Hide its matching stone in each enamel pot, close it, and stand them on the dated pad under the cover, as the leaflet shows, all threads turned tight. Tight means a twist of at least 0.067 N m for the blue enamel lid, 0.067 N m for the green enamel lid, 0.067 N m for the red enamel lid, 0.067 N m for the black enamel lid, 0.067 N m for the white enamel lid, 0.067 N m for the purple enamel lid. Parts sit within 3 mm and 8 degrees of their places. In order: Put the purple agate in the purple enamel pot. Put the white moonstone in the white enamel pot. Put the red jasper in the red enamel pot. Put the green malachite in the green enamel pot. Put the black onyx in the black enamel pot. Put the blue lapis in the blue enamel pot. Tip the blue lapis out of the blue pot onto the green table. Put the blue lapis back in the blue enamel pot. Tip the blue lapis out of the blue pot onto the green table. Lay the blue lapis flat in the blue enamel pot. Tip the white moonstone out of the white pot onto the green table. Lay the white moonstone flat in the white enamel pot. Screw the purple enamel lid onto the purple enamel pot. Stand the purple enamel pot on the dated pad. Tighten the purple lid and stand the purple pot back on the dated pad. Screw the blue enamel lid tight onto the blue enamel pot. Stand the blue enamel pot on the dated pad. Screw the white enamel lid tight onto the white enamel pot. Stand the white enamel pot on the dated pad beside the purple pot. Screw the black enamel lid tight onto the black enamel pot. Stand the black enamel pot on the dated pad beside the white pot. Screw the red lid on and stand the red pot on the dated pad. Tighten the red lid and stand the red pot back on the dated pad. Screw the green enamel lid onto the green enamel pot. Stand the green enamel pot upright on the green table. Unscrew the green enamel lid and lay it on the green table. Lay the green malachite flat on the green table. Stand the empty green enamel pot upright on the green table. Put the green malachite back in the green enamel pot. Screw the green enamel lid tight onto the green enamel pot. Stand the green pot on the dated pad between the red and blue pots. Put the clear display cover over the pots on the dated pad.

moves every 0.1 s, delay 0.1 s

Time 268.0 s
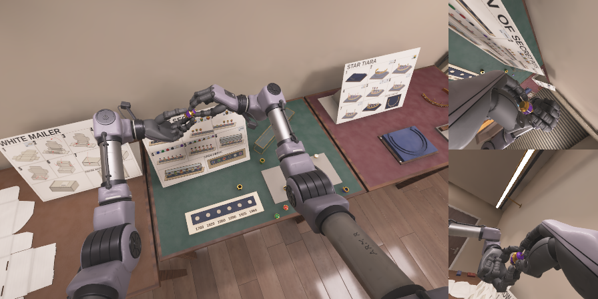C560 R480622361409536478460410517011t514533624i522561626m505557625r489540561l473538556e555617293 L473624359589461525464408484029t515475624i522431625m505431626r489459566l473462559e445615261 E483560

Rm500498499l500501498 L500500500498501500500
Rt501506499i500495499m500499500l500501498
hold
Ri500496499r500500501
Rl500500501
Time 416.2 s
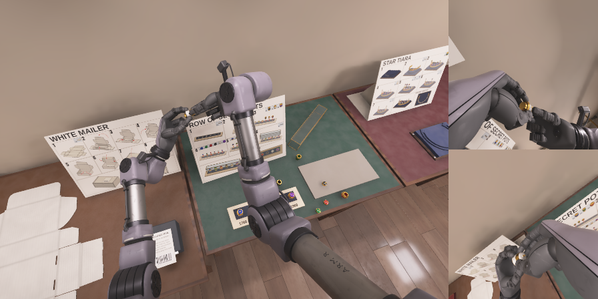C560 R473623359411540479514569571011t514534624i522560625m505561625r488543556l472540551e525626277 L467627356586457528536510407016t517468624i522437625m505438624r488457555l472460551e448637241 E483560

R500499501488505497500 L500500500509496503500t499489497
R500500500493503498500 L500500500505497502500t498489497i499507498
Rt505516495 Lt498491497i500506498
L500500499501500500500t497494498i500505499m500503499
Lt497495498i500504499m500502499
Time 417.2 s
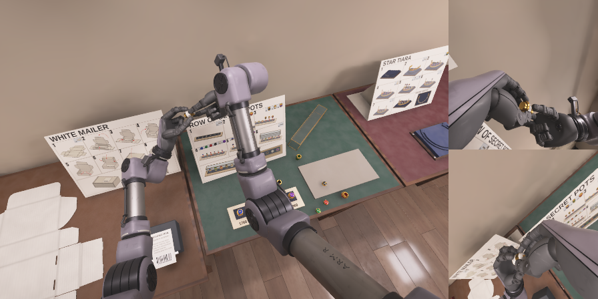C560 R473624359411541479522577560011t515534624i522560625m505560625r488543556l472540551e523621280 L467627356586457528540521411016t514468623i522436625m505438625r488458557l472460552e446635244 E483560

R501500501499500500500 Lt502484495m500507497r500499499
R501500501497502499500 L500501500503499501500l500499499
R501499501495503498500 L500500500505497501500i499510497r500500499
R500499500493504498500 L499500500507496502500t503481494i499511497m500508497
R500500500492504498500 L499500500508496502500t502484495i499510497m500507498
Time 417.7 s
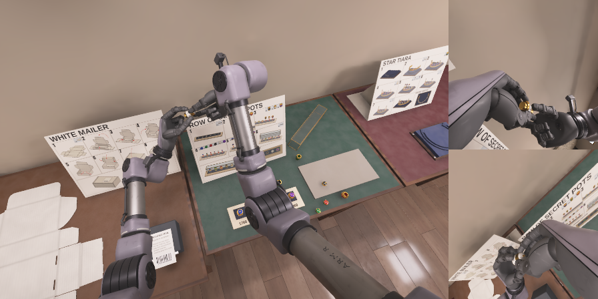C560 R473623359412542479525580555011t515534624i522560625m505560625r488543556l472540551e523621281 L467626356585456528542526413015t515468624i522437625m505438624r488457556l472460551e445634245 E483560

R500500500493503498500 L499500500507497502500
R500499501495502499500 L499499500505498501500t500483494i499512496m500507497
R501500500497501499500 Lt500482493m500508496
Lt500480493i499513496
Lt499481493
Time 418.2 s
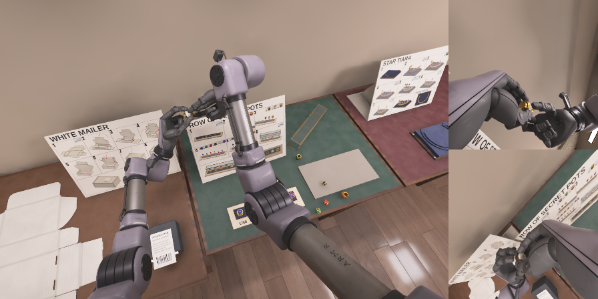C560 R473623359412542479528584547011t515534624i522560625m505560625r488543556l472540551e523618283 L467627356585456528544534417014t517467624i522437625m505439624r488457556l472460551e443630249 E483560

hold
Li499512496
hold
Rt505516495i500493498m500492497
Lt499482494m500507497
Lt499487496i499509498m500505498
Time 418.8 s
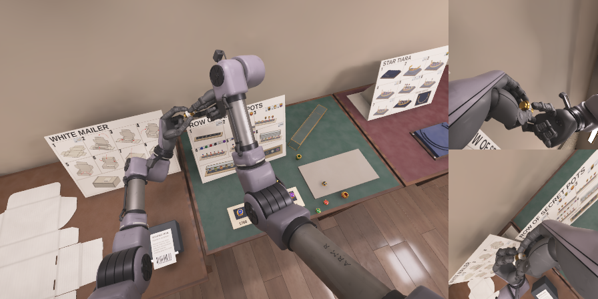C560 R473623359412542479528584547011t515534624i522560625m505560625r488543556l472540551e523618283 L467627356585456528544534417014t516467624i522437625m505439624r488457556l472460551e443630249 E483560

Lt500495499i500503499m500502499
Rt504515495i500494498m500493496 Lt500501500i500499500m500499500
hold
Rt503514495m500494497 Li500499500m500499500
Rt502515495i500493498 Lt500500499i500499500
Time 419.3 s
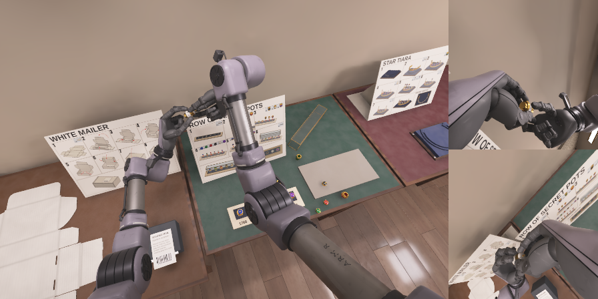C560 R473623359412542479529584547011t517534624i522561625m505559625r488543556l472540551e523618283 L467627356585456528544534417018t517470624i522435625m505437625r488457556l472460551e443630249 E483560

Rt501516494i500492497m500493497 Lt500502500i500497500m500498500
Rt501517494i500491497 Lt500503500m500498499
Lm500498499
Ri499490497m500492497 Lt500501500
Rt501517494
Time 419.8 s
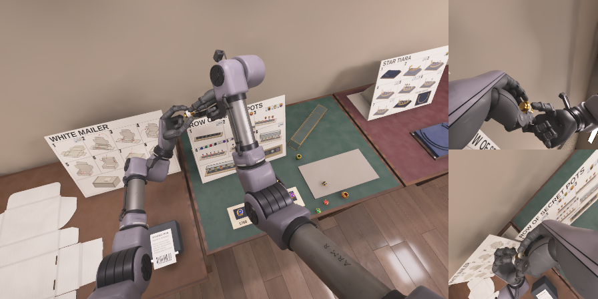C560 R473623359412542479529584547011t517534624i522561625m505560625r488543556l472540551e523618283 L467626356585456528544534417024t516472624i522432625m505434624r488457556l472460551e443630249 E483560

Lm500499501r500501503l500501503
Lt499501500r500503506l500501504
Rt500516495i500491497 Lr500503507l500501504
Lm500499500r500501506l500501504
Rt500515495m500493496 Lt499501500r500500504l500501504
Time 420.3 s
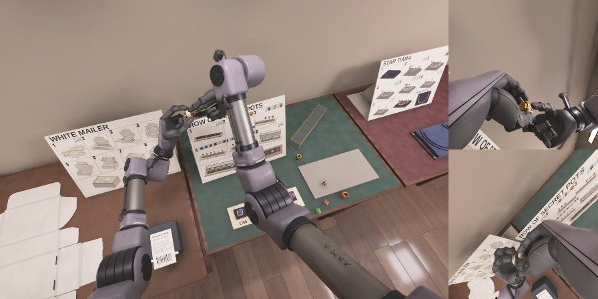C560 R473623359412542479529584547011t516534624i522561625m505560625r488543556l472540551e523618283 L467627356585456528544534417026t516473624i522432625m505433625r489460561l472461554e443630249 E483560

Ll500501504
Rt501513496i500492498m500493497 Ll500501502
Rt501514495 Lr500500501
Ri500492497
Rt501513496
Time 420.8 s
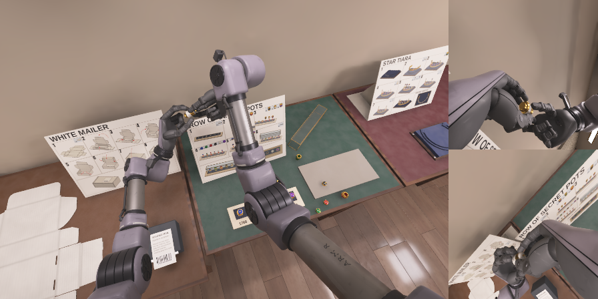C560 R473623359412542479529584547011t516534624i522561625m505560625r488543556l472540551e523618283 L467627356585456528544534417027t515474624i522432625m505432625r489460565l473462559e443630249 E483560

Lt500503500i500498500m500498500
R501500500 L499501500t500506500i501494500m500494500
R502499501t501515495 L497502499t500509500i501491500m500491500
R504498501 L494503499t500508500i501492500m500492500
R505497502 L491504498
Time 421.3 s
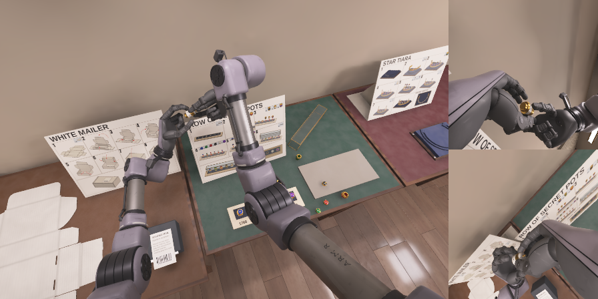C560 R473623359412542479529584547011t515534624i522561625m505560625r488543556l472540551e523618283 L467627356585456528544534417038t515479624i523426626m505426625r489460566l473462559e443630249 E483560

R507496502 L487506496
R510497502501499500500 L484509494500500501500
R515509501504497500500 L485515490498502502500
R520524501507495499500 L490522485495504504500
R524535498509494499500 L492528479493505506500
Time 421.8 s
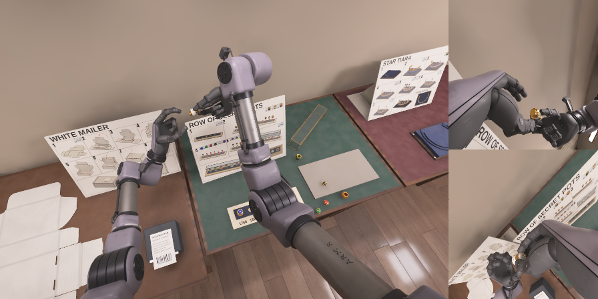C560 R478623360412543479528582549011t515534624i522561625m505560625r488543556l472540551e526619284 L460631354586457527543534416048t515484624i523422626m505422625r489460566l473462559e439630248 E483560

R526539496511493498500 L492531475492505507500
R529541494512491497500 L490531473490505507500
R531541493513490496500 L490532471489505508500
R534543490514490495500 L489533468488505509500
R536544487515489493500 L488534465487504509500
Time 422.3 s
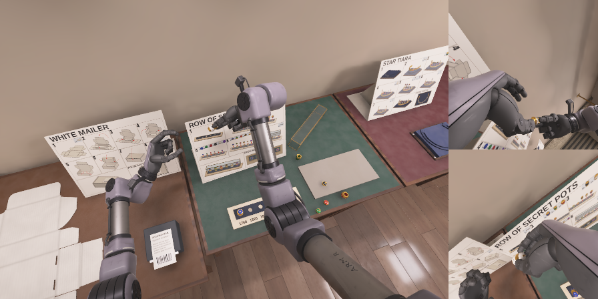C560 R492643358418551475523570568011t515534624i522561625m505560625r488543556l472540551e537632276 L456647341593472525532524408048t515484624i523422626m505422625r489460566l473462559e437640233 E483560

R538543483515488492500 L486532462486503510500
R540543481515487491500 L486530460485502510500
R541542478516486490500 L486528457484501511500
R541540475516484489500 L486526454484500511500
R542538472516483487500 L486520452484498512500
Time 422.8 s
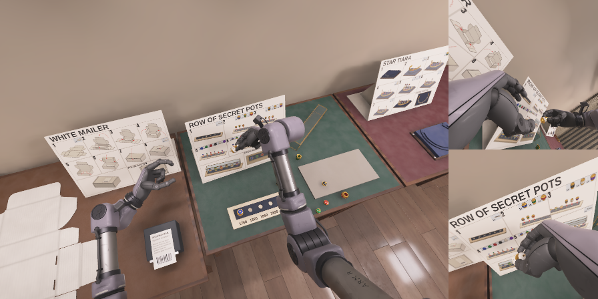C560 R513666349432569475513545588011t515534624i522561625m505560625r488543556l472540551e554645261 L449664321597496524525504403048t515484624i523422626m505422625r489460566l473462559e434649211 E483560

R542536471516482486500 L486516451484497512500
R542532469516481486500 L487508450485496512500
R541529467516480485500 L488501449486495512500
R539525466516479485500 L491493451488494511500
R537522465515478485500 L494486454490494510500
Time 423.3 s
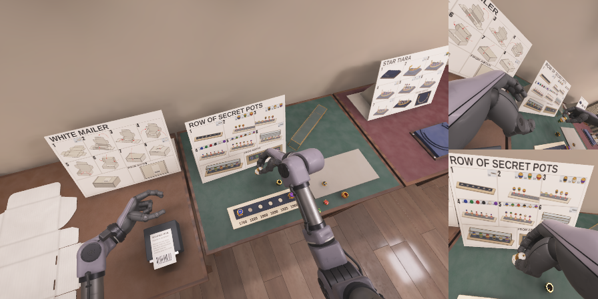C560 R535684334459589480490518598011t515534624i522561625m505560625r488543556l472540551e572651241 L442672296593524528532483407048t515484624i523422626m505422625r489460566l473462559e432651182 E483560

R533517466514478485500 L498481461493494508500
R531515467514478485500 L500477465495494507500
R527517470512479487500 L502476471497495505500
R522520473510481488500 L503476477498496504500
R513519484506489493500 L503485487
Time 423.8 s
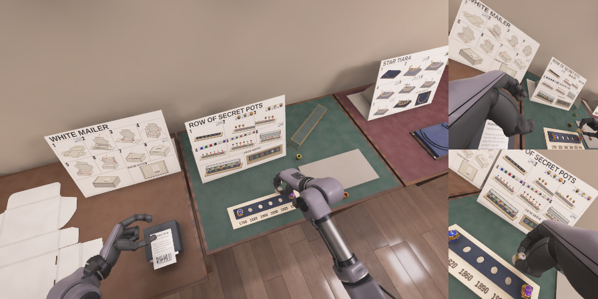C560 R553694318489599494455500589011t515534624i522561625m505560625r488543556l472540551e590648221 L441663276585541533545477414048t515484624i523422626m505422625r489460566l473462559e430644158 E483560

R504517494
R500512501500499500500
R500508501
R500504500
hold
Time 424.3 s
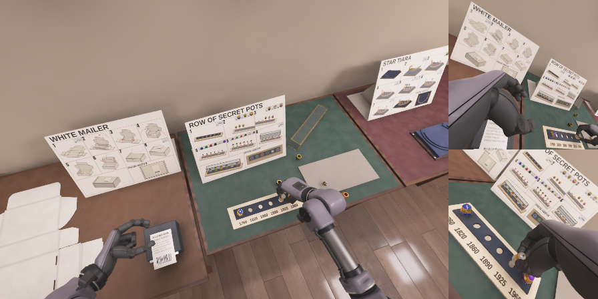C560 R557702314496600499445499584011t515534624i522561625m505560625r488543556l472540551e592647216 L441659272583543535547477415048t515484624i523422626m505422625r489460566l473462559e430642154 E483560

hold
hold
R500500500
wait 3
R501504500501500499500
R501507500502500498500
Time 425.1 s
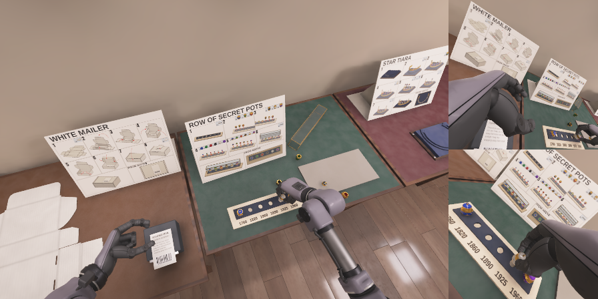C560 R557702314496600499445499584011t515534624i522561625m505560625r488543556l472540551e591647216 L441659272584543534547477415048t515484624i523422626m505422625r489460566l473462559e429642154 E483560

R500508499
R500506500501500499500
R500505500501500499500 L500500500
R500504500
R500504500
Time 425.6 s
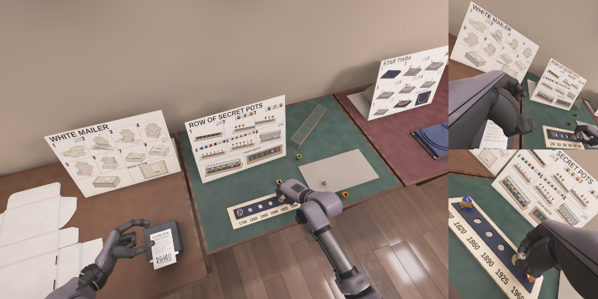C560 R557706314498600501445498584011t515534624i522561625m505560625r488543556l472540551e589648215 L441659272584543534547477415048t515484624i523422626m505422625r489460566l473462559e429642154 E483560

R500504500
R500503500
R500503500
hold
R500501500
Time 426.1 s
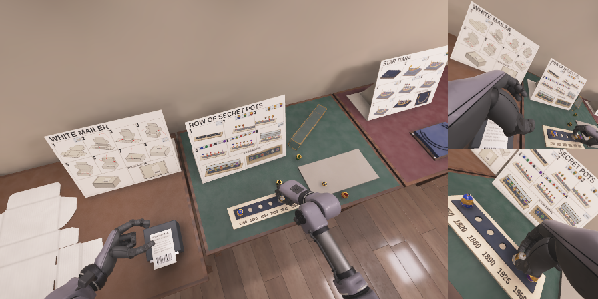C560 R557708314499600501445498584011t515534624i522561625m505560625r488543556l472540551e588649215 L441659272584543534547477415048t515484624i523422626m505422625r489460566l473462559e429642154 E483560

hold
hold
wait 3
Rt501508497i500496499m500496498
Rt501500500i500499500m500499500
Rt500499500i500501500m500501500
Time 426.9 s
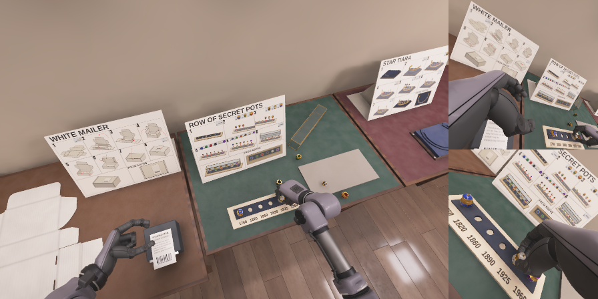C560 R557708314499600501445498584011t515534624i522561625m505560625r488543556l472540551e588649215 L441659272584543534547477415048t515484624i523422626m505422625r489460566l473462559e429642154 E483560

hold
Rt499500500i500501500m500501500
Rt500499500i500501500m500501500
Rt500495500i500505500m500506500
Rt500493500i501507500m500508500r500498505l500499504
Rt500495500i500505500m500505500r500497506
Rt500498500i500501500r500497507l500499505
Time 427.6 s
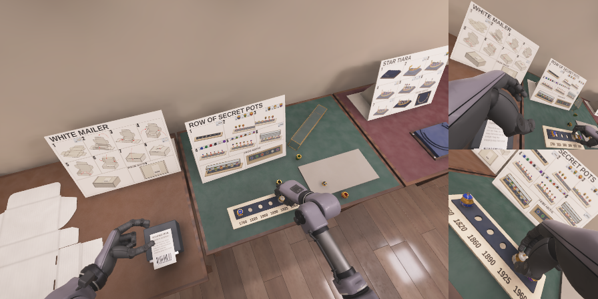C560 R557708314499600501445498584024t515528624i522567625m505567625r488542557l472540552e588649215 L441659272584543534547477415048t515484624i523422626m505422625r489460566l473462559e429642154 E483560

Rr500499505l500499504
Rr500500504l500499504
hold
hold
R501492500
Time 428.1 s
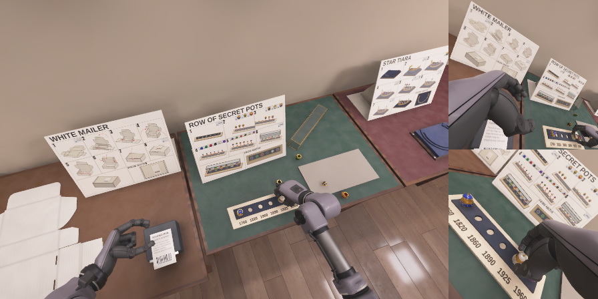C560 R557708314499600501445498584027t515526624i522568625m505568625r489540565l473538559e588649215 L441659272584543534547477415048t515484624i523422626m505422625r489460566l473462559e429642154 E483560

R504484502
R517482507
R532486511
R544493515
R548498517
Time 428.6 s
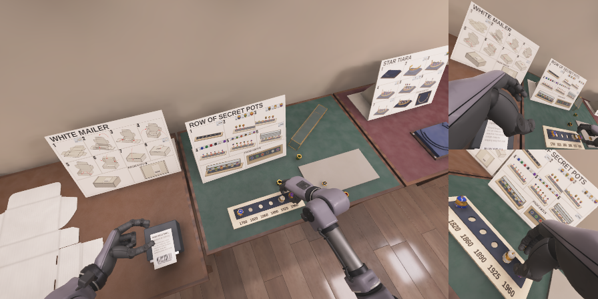C560 R566701317499600501445498584027t515526624i522568625m505568625r489540566l473538559e603642220 L441659272584543534547477415048t515484624i523422626m505422625r489460566l473462559e429642154 E483560

R548502518499501500500
R548502518
R550502518
R549503518500500499500
R547505517
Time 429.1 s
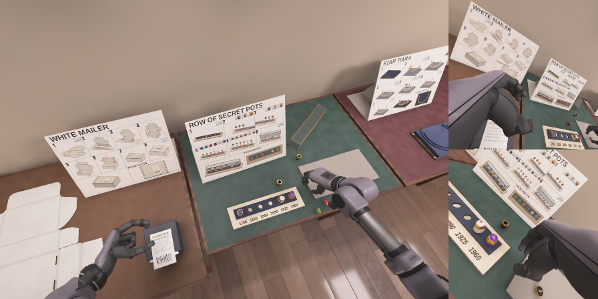C560 R588702325499600500446499584027t515526624i522568625m505568625r489540566l473538559e618631229 L441659272584543534547477415048t515484624i523422626m505422625r489460566l473462559e429642154 E483560

R540506515
R532507511
R522507508
R511505504
R504502501
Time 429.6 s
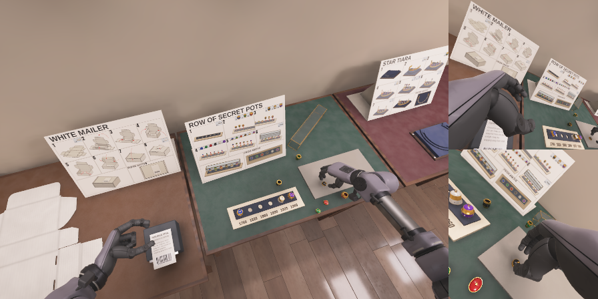C560 R607705332499600500446500584027t515526624i522568625m505568625r489540566l473538559e622626238 L441659272584543534547477415048t515484624i523422626m505422625r489460566l473462559e429642154 E483560

hold
hold
hold
hold
hold
R499505500
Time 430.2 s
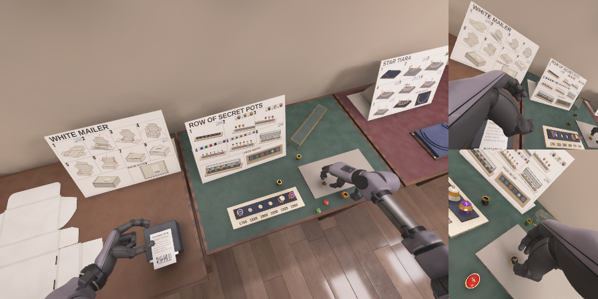C560 R608706332500600500446500584027t515526624i522568625m505568625r489540566l473538559e622626238 L441659272584543534547477415048t515484624i523422626m505422625r489460566l473462559e429642154 E483560

R499509501500500499500
R499512501
R499511500
R500510500
R500509500
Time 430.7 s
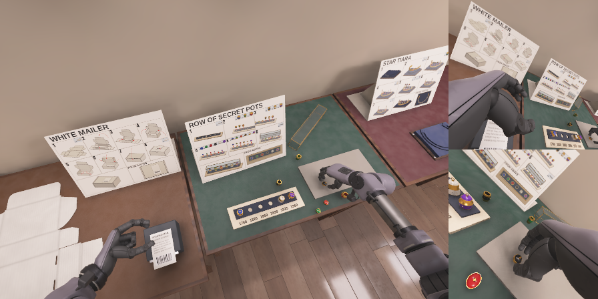C560 R608710332500600500446500584027t515526624i522568625m505568625r489540566l473538559e618629239 L441659272584543534547477415048t515484624i523422626m505422625r489460566l473462559e429642154 E483560

R500505500
R500503500
hold
R500501500
hold
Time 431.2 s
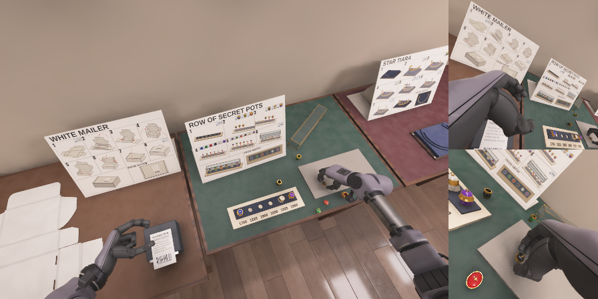C560 R608712333500600500446500584027t515526624i522568625m505568625r489540566l473538559e616631240 L441659272584543534547477415048t515484624i523422626m505422625r489460566l473462559e429642154 E483560

hold
Rt500504500i500498500m500497500
Rt500505500i499495500m500495500
Rt500505500i500496500m500495500
Rt500505500i500496500m500495500
Rt500504500i500496500m500495500
Rt500504500
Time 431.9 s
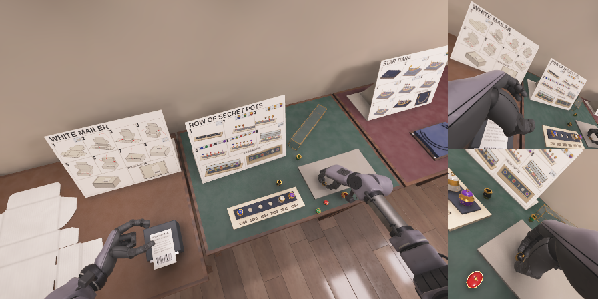C560 R608712333500600500446500584017t515531625i522563625m505563625r489540566l473538559e616631240 L441659272584543534547477415048t515484624i523422626m505422625r489460566l473462559e429642154 E483560

Rt500503499i500500499m500500499
Rt501508497i500498499m500499498r500501498l500500498
Rt501512496i500496499m500497498r500500497
Rt501510497m500496499r500500497l500500497
Rt500506498r500500497
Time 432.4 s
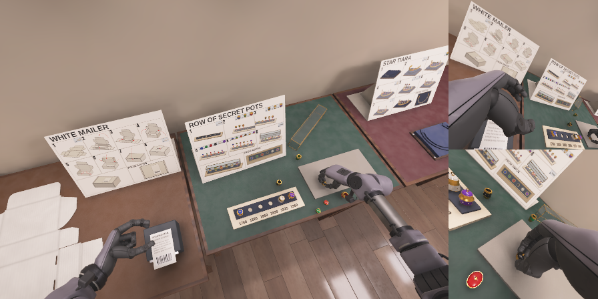C560 R608713333500600500446500584013t515534624i522563625m505561624r489540564l473538558e616631240 L441659272584543534547477415048t515484624i523422626m505422625r489460566l473462559e429642154 E483560

Rt500504499m500497499r500500497l500500498
Rr500500497l500500498
Rr500501497l500500498
Rt501506498r500501497l500501498
R500497500
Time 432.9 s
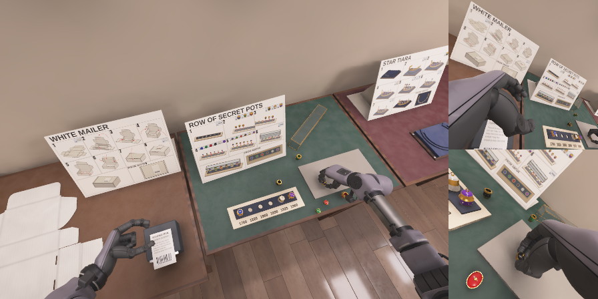C560 R608712333500600500446500584013t515533624i522562625m505560625r489541559l473538554e616631240 L441659272584543534547477415048t515484624i523422626m505422625r489460566l473462559e429642154 E483560

R500491500
R495486500r500501499l500501498
R487483500
R474484500
R460487501
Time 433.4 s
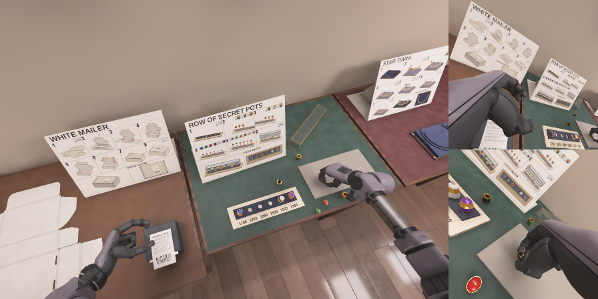C560 R606708333501600500446500584013t515533624i522562625m505560625r488542557l472540552e619629238 L441659272584543534547477415048t515484624i523422626m505422625r489460566l473462559e429642154 E483560

R450492501
R447495501
R447496501
R447496501
R448497501
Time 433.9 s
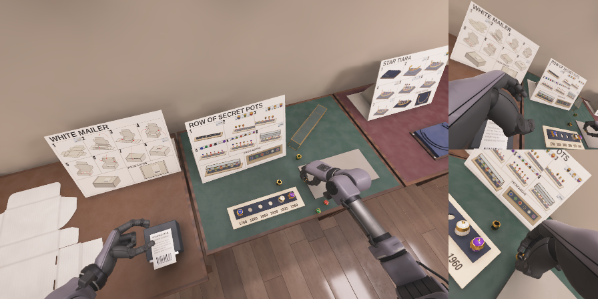C560 R582703333500600500446500584013t515533624i522562625m505560625r488542556l472540551e607639235 L441659272583543534547477415048t515484624i523422626m505422625r489460566l473462559e429642154 E483560

R451500501
R459503501
R470506501
R481506500
R492504500
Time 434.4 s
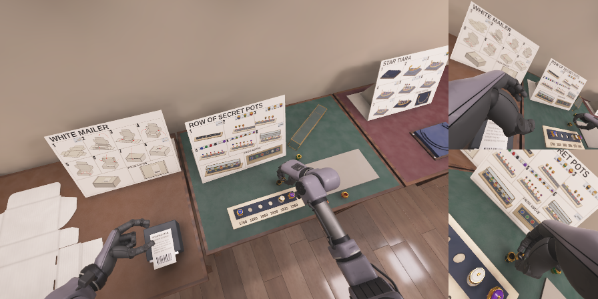C560 R559704333500600500446500584013t515533624i522562625m505560625r488542556l472540551e586649234 L441659272583543535547477415048t515484624i523422626m505422625r489460566l473462559e429642154 E483560

hold
hold
hold
hold
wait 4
R501502499500500501500
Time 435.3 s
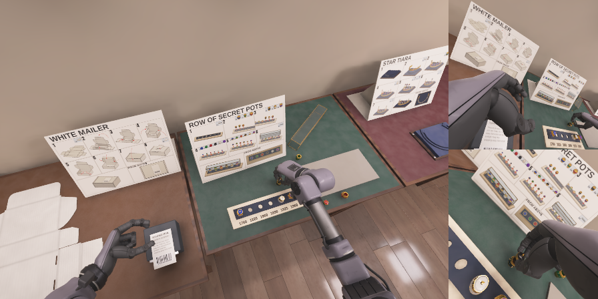C560 R557705333500600500446500584013t515533624i522562625m505560625r488542556l472540551e584650234 L441659272584543534547477415048t515484624i523422626m505422625r489460566l473462559e429642154 E483560

R502505498500500502500
R502507498t500505499m500498500r500501500
R501506499
R499504500
R499503500
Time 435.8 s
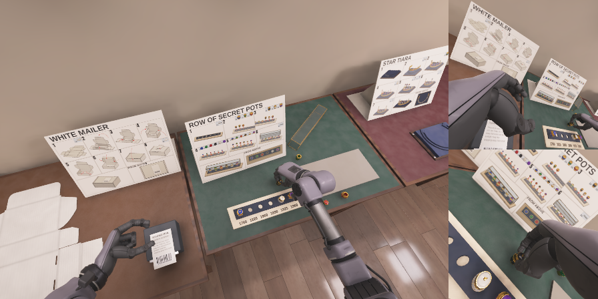C560 R558707333499600500446499584013t515533624i522562625m505560625r488543556l472540551e584650234 L441659272584543534547477415048t515484624i523422626m505422625r489460566l473462559e429642154 E483560

R500502500
R500502500t501507499i500495498
hold
hold
hold
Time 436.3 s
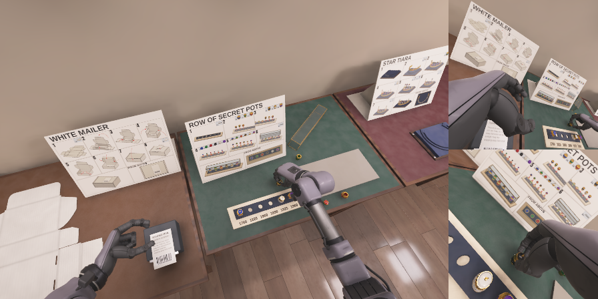C560 R558708333499600500446499584013t515533625i522562625m505560625r488543556l472540551e584650234 L441659272584543534547477415048t515484624i523422626m505422625r489460566l473462559e429642154 E483560

R500501500t501506498i500496499
R500502500t501505498i500497499r500499501l500500501
R500503500t501504499
Rm500499499r500499502
Rt500505499l500500501
hold
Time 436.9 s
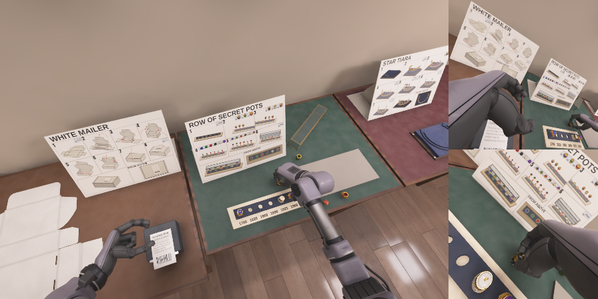C560 R558709333499600500446499584013t515532624i522561624m505560625r488542558l472540552e584650234 L441659272584543534547477415048t515484624i523422626m505422625r489460566l473462559e429642154 E483560

Rm500499500
hold
Rt501508498i500496499m500498500
R500502499500503500500t502516495i499492498m500494498
R500502499500506500500t503524491i499488496m500490496r500500499
R500502499499510500500r500501498l500500499
R500501499499513500500t503519494i499489497m500493497l500500498
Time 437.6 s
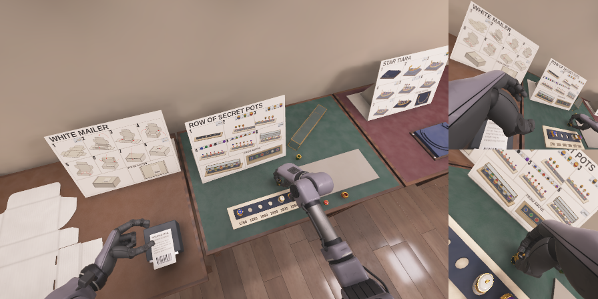C560 R558709333498600500451499587011t515534624i522561625m505559625r488542558l472540553e583650233 L441659272584543534547477415048t515484624i523422626m505422625r489460566l473462559e429642154 E483560

R500501499500515500500t503518494
R500500499500514500500r500500499
R500496499500509500500t502516494i499490496
R500492500t502514495i499491497m500494497l500501500
R500489500t501507498i500495498m500498499r500501499l500501499
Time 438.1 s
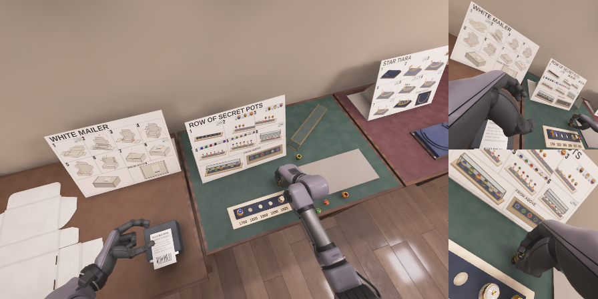C560 R558708332498600500469499595011t515534624i522561625m505559625r488543556l472540551e579652230 L441659272584543534547477415048t515484624i523422626m505422625r489460566l473462559e429642154 E483560

R500488501t502508498i500494498
R500488500500497499500t502510497m500497499
R500488500500494499500t502511497
R500489500500492500500t501512497i499493498
R500489500500491500500
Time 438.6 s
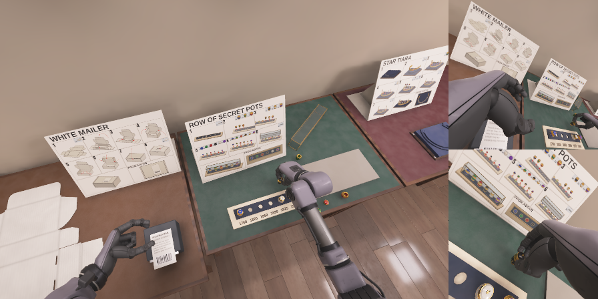C560 R558702332499600500464499593012t515533624i522561625m505559625r488544555l472541550e580651230 L441659272584543534547477415048t515484624i523422626m505422625r489460566l473462559e429642154 E483560

R500489499500491500500
R500489499500491500500t501510497m500496498
R500491499500491500500l500500501
R500491499499490500500t501509497i499494498
R499491500499490500500m500497499
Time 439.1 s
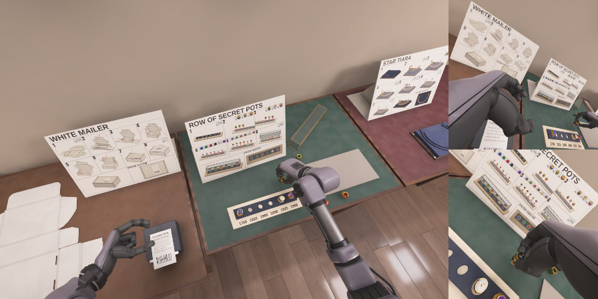C560 R557697332499600500450499586012t515534624i522562625m505559625r488544555l472541551e586649232 L441659272584543534547477415048t515484624i523422626m505422625r489460566l473462559e429642154 E483560

R500491500500491500500t501509497
R500490499500491500500
R500490498500491500500t502510497i499493498
R499490499500491500500t502511497m500496498
R499490499500491500500
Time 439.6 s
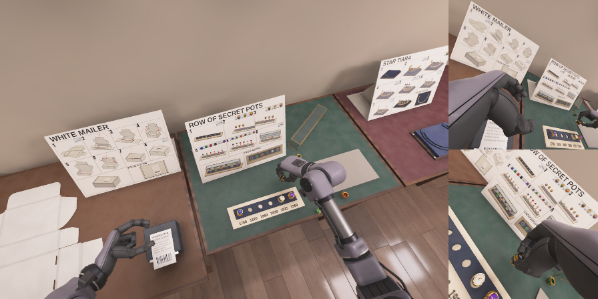C560 R557691331500600500435500576012t515533624i522562625m505559625r488544555l472541551e592647235 L441659272584543534547477415048t515484624i523422626m505422625r489460566l473462559e429642154 E483560

R499489498500491500500
R499489498500492500500t501511497
hold
R500497500
hold
